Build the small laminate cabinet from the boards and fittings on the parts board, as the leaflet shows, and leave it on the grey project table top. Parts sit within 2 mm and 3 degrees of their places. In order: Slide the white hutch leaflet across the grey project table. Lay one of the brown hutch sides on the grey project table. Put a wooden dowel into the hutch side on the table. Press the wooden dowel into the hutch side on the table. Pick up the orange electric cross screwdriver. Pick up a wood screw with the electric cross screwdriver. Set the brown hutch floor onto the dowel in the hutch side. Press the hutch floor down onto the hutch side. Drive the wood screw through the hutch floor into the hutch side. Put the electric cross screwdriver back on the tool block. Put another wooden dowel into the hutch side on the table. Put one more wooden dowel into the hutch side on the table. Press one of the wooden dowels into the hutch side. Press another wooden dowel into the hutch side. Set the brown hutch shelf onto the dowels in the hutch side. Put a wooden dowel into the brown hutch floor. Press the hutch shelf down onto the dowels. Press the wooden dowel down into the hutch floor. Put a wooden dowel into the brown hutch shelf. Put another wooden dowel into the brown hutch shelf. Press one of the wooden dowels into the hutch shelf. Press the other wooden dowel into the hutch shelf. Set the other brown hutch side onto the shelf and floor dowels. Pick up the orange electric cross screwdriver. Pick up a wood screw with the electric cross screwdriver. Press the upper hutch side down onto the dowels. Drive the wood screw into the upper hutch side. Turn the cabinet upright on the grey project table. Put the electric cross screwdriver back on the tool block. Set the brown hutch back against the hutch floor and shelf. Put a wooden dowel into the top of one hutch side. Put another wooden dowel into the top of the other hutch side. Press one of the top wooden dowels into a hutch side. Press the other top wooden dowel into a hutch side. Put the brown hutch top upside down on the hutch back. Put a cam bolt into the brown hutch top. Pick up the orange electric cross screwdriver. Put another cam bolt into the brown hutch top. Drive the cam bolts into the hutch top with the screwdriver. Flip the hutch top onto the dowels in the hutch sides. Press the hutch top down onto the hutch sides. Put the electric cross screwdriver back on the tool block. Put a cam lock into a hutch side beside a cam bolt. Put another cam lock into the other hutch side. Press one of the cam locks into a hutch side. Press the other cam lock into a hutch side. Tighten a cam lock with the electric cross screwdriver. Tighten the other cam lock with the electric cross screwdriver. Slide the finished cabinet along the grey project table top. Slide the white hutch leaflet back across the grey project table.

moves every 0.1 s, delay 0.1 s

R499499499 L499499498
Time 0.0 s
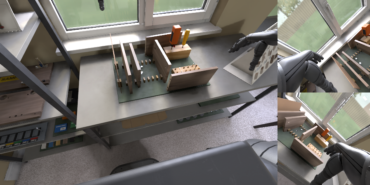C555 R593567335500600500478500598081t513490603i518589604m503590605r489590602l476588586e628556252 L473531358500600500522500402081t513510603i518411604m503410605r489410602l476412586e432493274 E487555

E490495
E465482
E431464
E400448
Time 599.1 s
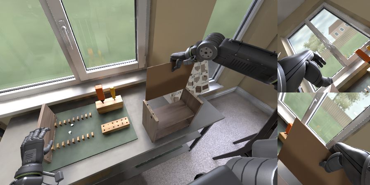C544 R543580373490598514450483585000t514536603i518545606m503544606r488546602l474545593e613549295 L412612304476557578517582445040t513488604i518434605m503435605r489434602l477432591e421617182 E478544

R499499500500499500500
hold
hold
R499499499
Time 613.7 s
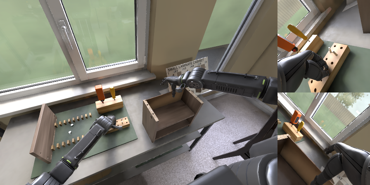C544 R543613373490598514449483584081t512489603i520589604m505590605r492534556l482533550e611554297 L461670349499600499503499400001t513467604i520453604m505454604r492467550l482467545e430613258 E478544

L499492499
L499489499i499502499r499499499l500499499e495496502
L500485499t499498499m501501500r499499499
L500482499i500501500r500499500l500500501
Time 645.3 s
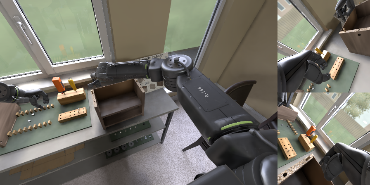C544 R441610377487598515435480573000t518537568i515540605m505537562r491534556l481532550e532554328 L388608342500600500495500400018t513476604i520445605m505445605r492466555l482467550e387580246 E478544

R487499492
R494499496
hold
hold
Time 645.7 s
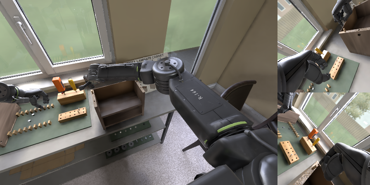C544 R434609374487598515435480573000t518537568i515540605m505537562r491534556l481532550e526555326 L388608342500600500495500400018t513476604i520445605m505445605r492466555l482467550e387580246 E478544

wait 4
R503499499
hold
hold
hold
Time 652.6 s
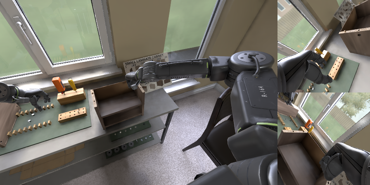C544 R490604370487598515434480573000t518537568i515540605m505537562r491534556l481532550e581548322 L387608342500600500495500400046t512490607i519429608m505434607r491468570l483470558e387580246 E478544

Lm498481498r499450523l493447523
Lm499490498r500470504
R500500499 Lr500486498l499478495
Lr500493499
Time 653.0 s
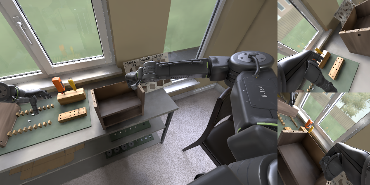C544 R490604370487598515434480573000t518537568i515540605m505537562r491534556l481532550e581548322 L387608342500600500495500400081t513510603i518411604m503411605r490416603l476419589e387580246 E478544

Lr500495499l500495497 B501502500
B504506500
B508514500
B513521500
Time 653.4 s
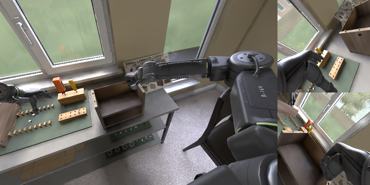C544 R490604370486598515434480573000t518537568i515540605m505537562r491534556l481532550e581548322 L387607342500600500495500400081t513511603i518411604m503410605r489410602l477415587e386581246 E478544

B517529500
B521535500
B525542500
B528547500
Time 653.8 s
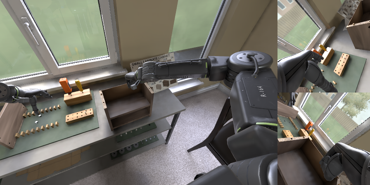C544 R490605370487598515434480573000t518537568i515540605m505537562r491534556l481532550e583548322 L387608342500600500495500400081t513511603i518411604m503410605r489410602l477415587e389580246 E478544

R500499499 B531552500
B533556500
B536559501
B537561501
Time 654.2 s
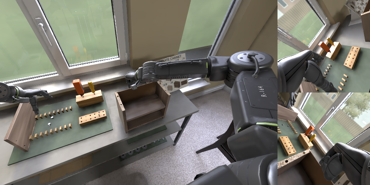C544 R490605370486598515434480573000t518537568i515540605m505537562r491534556l481532550e584548322 L387608342500600500495500400081t513511603i518411604m503410605r489410602l477415587e390580246 E478544

B538563500
B537563500
B537563500
B537561500
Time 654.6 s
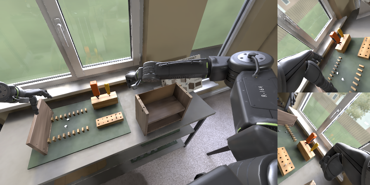C544 R490605370487598515434480573000t518537568i515540605m505537562r491534556l481532550e585548321 L388608342500600500495500400081t513511603i518411604m503410605r489410602l477415587e391580245 E478544

B536559500
B533556500
B531552500
B528547500
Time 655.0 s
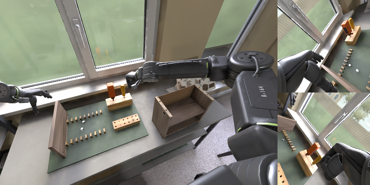C544 R490605370487598515434480573000t518537568i515540605m505537562r491534556l481532550e585548321 L388608342500600500495500400081t513511603i518411604m503410605r489410602l477415587e391580245 E478544

B525542501
B521536500
B517528500
B513521500
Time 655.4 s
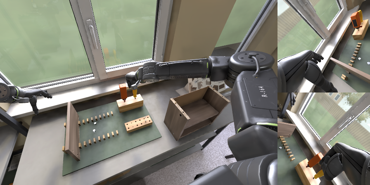C544 R491604370487598515434480573000t518537568i515540605m505537562r491534556l481532550e584548322 L388608342500600500495500400081t513511603i518411604m503410605r489410602l477415587e390580245 E478544

B509514500
B504507500
hold
hold
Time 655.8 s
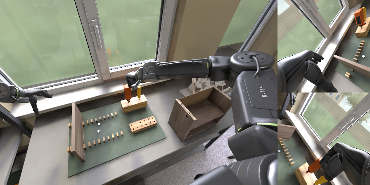C544 R491604370487598515434480573000t518537568i515540605m505537562r491534556l481532550e583548322 L388608342500600500495500400081t513511603i518411604m503410605r489410602l477415587e388580246 E478544

hold
hold
hold
hold
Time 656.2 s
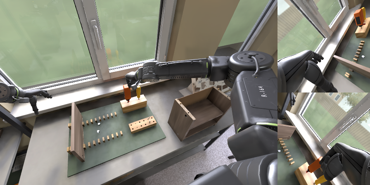C544 R490604370487598515434480573000t518537568i515540605m505537562r491534556l481532550e581548322 L387608342500600500495500400081t513511603i518411604m503410605r489410602l477415587e387580246 E478544

hold
hold
E505501
E526503
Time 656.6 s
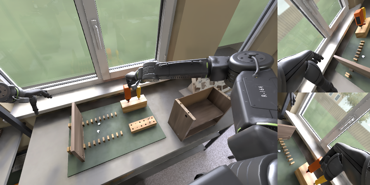C544 R490604370487598515434480573000t518537568i515540605m505537562r491534556l481532550e581548322 L388608342500600500495500400081t513511603i518411604m503410605r489410602l477415587e387580246 E478544

E554505
E577507
E581507
E561506
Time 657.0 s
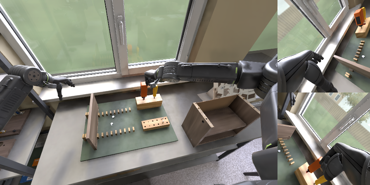C546 R521604369490598517452480585000t518537568i515540605m505537562r491534556l481532550e599548303 L414607364500600500474500404081t513511603i518411604m503410605r489410602l477415587e393580270 E490545

hold
hold
hold
hold
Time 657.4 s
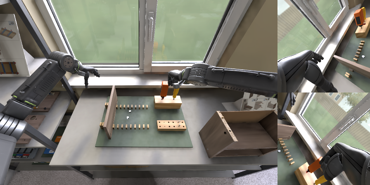C547 R543604364493598519466480592000t518537568i515540605m505537562r491534556l481532550e610547287 L437607377500600500458500409081t513511603i518411604m503410605r489410602l477415587e401580288 E500546

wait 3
L501499500501499500500
L503500505503497499500
L506500512507494498500e503498504
L510499522512490497500e504496506
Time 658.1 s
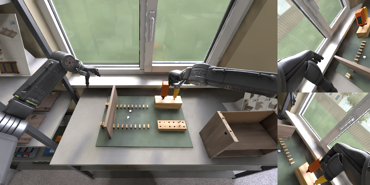C547 R543604364493598519466480592000t518537568i515540605m505537562r491534556l481532550e610547286 L438607378500600502460502408081t513511603i518411604m503410605r489410602l477415587e402580288 E500546

L516497530517487495500e505495506
L524493536523487491500e507495508
L534489537527490487500e508494509
L545485534531496483500e509493510
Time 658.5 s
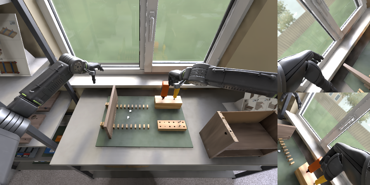C547 R543604364493598519466480592000t518537568i515540605m505537562r491534556l481532550e610547286 L444606389505598521474522406081t513511603i518411604m503410605r489410602l477415587e403578290 E500546

L556483525532505479500e509492510
L567482511530516477500e509490510
L575484493526529478500e509488511
L575490474521541485500e509484512
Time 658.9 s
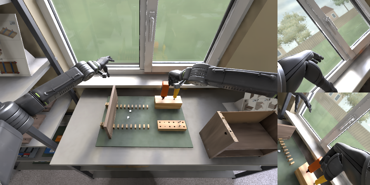C547 R543604364493598519466480592000t518537568i515540605m505537562r491534556l481532550e610547286 L463600398528581551478558421081t513511603i518411604m503410605r489410602l477415587e405576293 E500546

L566501458515550497500e509478513
L549516446510555512500e509472514
L524531441503556526500e509469513
L496542443498552536500e509468512
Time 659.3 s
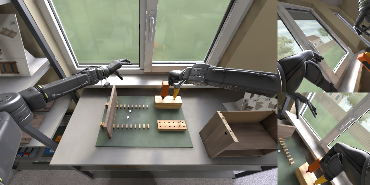C547 R543604364493598519466480592000t518537568i515540605m505537562r491534556l481532550e610547286 L485601385556572542444570455081t513511603i518411604m503410605r489410602l477415587e408570297 E500546

L469547450492544543500e509469511
L450544458489535544500e508471509
L440535467487526542500e508475508
L441525475488518537500e507479506
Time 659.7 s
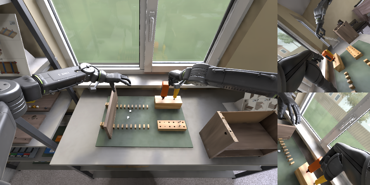C547 R543604364493598519466480592000t518537568i515540605m505537562r491534556l481532550e610547286 L475616369531594513406533489081t513511603i518411604m503410605r489410602l477415587e409560299 E500546

L451515482490512530500e507485505
L466507489493506520500
L482502494496503511500
hold
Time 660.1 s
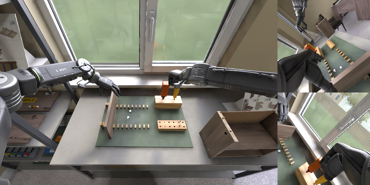C547 R543604364493598519466480592000t518537568i515540605m505537562r491534556l481532550e610547286 L459622363502600501400502500081t513511603i518411604m503410605r489410602l477415587e410554300 E500546

hold
hold
L500502499t500499500m500501500r500501500l500499500
L500513498t499494501i500506501m500507500r500507500l500506503
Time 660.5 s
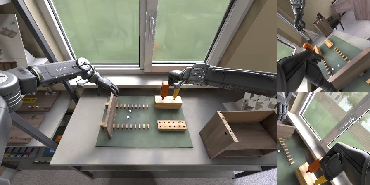C547 R543604364493598519466480592000t518537568i515540605m505537562r491534556l481532550e610547286 L458622363499600500400499501081t513511603i518411604m503410605r489410602l477415587e410553300 E500546

L500524498t499489501i500511501m500512500r500512500l500510504
L500527498t500485501i500513500m500512500r500513500l500509504
L500523499t500487500i500511500m500512500r500513500l500509502
L500514499t500488500i500512500m500512500r500512500l500507501
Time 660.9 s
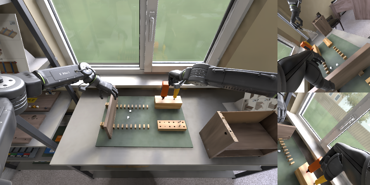C547 R543604364493598519466480592000t518537568i515540605m505537562r491534556l481532550e610547286 L458629363499600500400499501061t513497605i518424605m503423605r490423602l477424591e412557301 E500546

L500507499t500496500i500503500m500502500r500507500
Lt500492500i500505500m500502500r500505500l500503500
L500501498t500497500m500504500r500502500
Lt500497500i500503500m500502500
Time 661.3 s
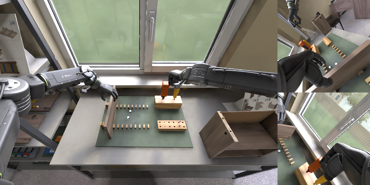C547 R543604364493598519466480592000t518537568i515540605m505537562r491534556l481532550e610547286 L458632363499600500400499501044t513488605i518432605m503430605r490433602l477431592e413559301 E500546

Lt500501500m500501500
Lt500498500i500502500m500501500
Lt500501500i500501500m500502500
L500504499m500502500
L500514498t500501500
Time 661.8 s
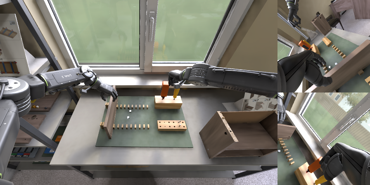C547 R543604364493598519466480592000t518537568i515540605m505537562r491534556l481532550e610547286 L458632363499600500400499501040t513487605i518435605m503433605r490434602l477432592e412559301 E500546

L500524498
L500529499
L501531498
L500531498
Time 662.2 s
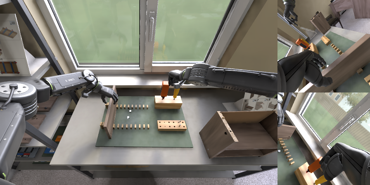C547 R543604364493598519466480592000t518537568i515540605m505537562r491534556l481532550e610547286 L458640363499600500400499501040t513487605i518435605m503434605r490434602l477432592e415563302 E500546

L500530498
L500526499
L500521499
L500515498
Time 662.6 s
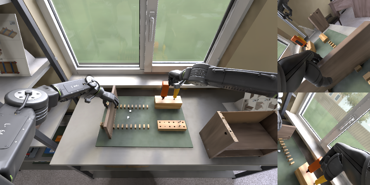C547 R543604364493598519466480592000t518537568i515540605m505537562r491534556l481532550e610547286 L458650363499600499400499501040t513487605i518435605m503434605r490434602l477432592e419571302 E500546

L500510498
hold
L500502499
hold
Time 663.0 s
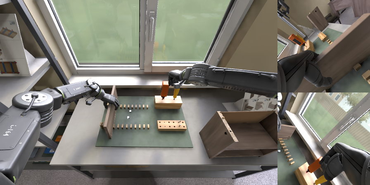C547 R543604364493598519466480592000t518537568i515540605m505537562r491534556l481532550e610547286 L458653363499600500400499501040t513487605i518435605m503434605r490434602l477432592e421574302 E500546

hold
hold
Lt500497500i500503500m500503500r500503500l500501500
Lt500495500i500505500m500505500r500505500l500504500
Lt500495500i500505500m500505500r500505500
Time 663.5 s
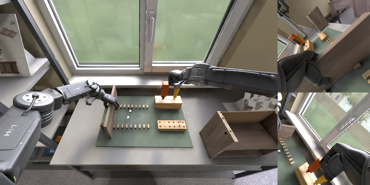C547 R543604364493598519466480592000t518537568i515540605m505537562r491534556l481532550e610547286 L458654363499600500400499501037t513486605i518436605m503436605r490435602l477432592e421574302 E500546

Lt500496500i500505500m500505500r500505500l500503500
Lt500496500i500505500m500505500r500505500l500504500
Lt500496500i500505500m500505500r500505500l500504500
Lt500496500i500505500m500505500r500505500l500504500
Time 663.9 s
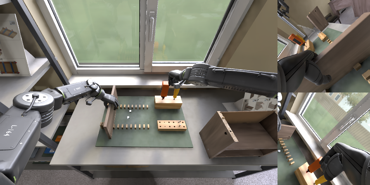C547 R543604364493598519466480592000t518537568i515540605m505537562r491534556l481532550e610547286 L458654363499600500400499501025t513481605i518443605m503442605r490442602l477438592e421574302 E500546

Lt500495500i500505500m500505500r500505500l500504500
Lt500495500i500506500m500505500r500505500l500505500
Lt500495500i500506500m500505500r500505500l500505500
Lt500495500i500501500m500505500r500505500l500506500
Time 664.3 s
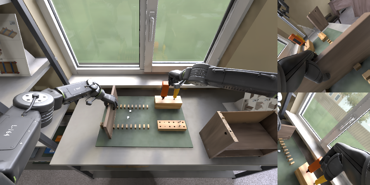C547 R543604364493598519466480592000t518537568i515540605m505537562r491534556l481532550e610547286 L458654363499600500400499501014t513476605i518449606m503448605r490448602l477443592e421574302 E500546

Lt501489497i500506498m500502499r500507500l500508500
Lt503469485i499517492m500507496r500504499l500508500
Lt507454469i498526486m501512493r501508497
Lt509452463i498528483m501514492r501510496l501505499
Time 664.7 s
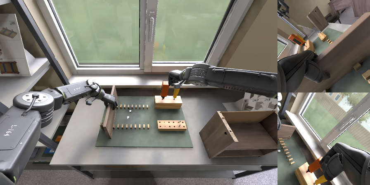C547 R543604364493598519466480592000t518537568i515540605m505537562r491534556l481532550e610547286 L458654363499600500400499501010t513474605i518451605m503450605r489450603l476451593e421574302 E500546

Lt509452463i498529483m501515492l502506498
Lr501510496
hold
hold
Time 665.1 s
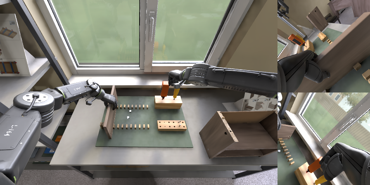C547 R543604364493598519466480592000t518537568i515540605m505537562r491534556l481532550e610547286 L458654363499600500400499502009t514473605i518452605m508451604r489451603l477452592e421574302 E500546

Lr500494500l499495500
Lr500491500l499491500
Lr500490500l499490500
Lm496516492r500497500l499497500
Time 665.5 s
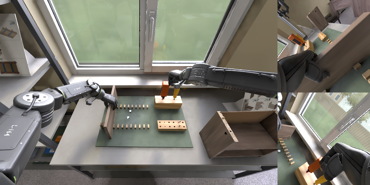C547 R543604364493598519466480592000t518537568i515540605m505537562r491534556l481532550e610547286 L458654363499600500400499501009t514472604i518451606m508450605r489445603l476446592e421574302 E500546

Lr500503500l499503500
Lr500505500l500506500
hold
hold
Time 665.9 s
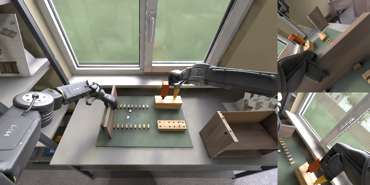C547 R543604364493598519466480592000t518537568i515540605m505537562r491534556l481532550e610547286 L458654363499600500400499501009t513472604i518450606m506450605r489446603l475447592e421574302 E500546

hold
L500491498
L500482498
L500470499
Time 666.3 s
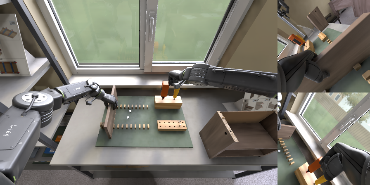C547 R543604364493598519466480592000t518537568i515540605m505537562r491534556l481532550e610547286 L458653362499600500400499501009t513472604i518450606m506450605r489447603l476448592e421574302 E500546

L500460499
L499450498
L500445498
L500447498
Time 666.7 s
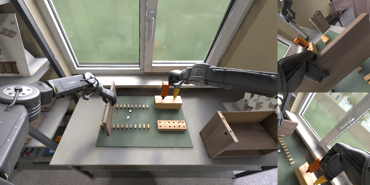C547 R543604364493598519466480592000t518537568i515540605m505537562r491534556l481532550e610547286 L458640362499600500400499501009t513472604i518450606m506450605r489447603l475448592e416566302 E500546

L500453498
L500464498
L500473499
L500483499
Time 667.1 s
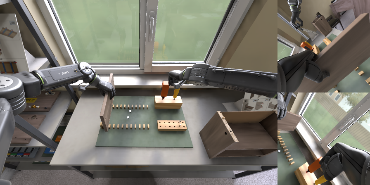C547 R543604364493598519466480592000t518537568i515540605m505537562r491534556l481532550e610547286 L458626362499600500400499501009t513471604i518450606m506449605r489447603l475448592e411556300 E500546

hold
L500495498
hold
hold
hold
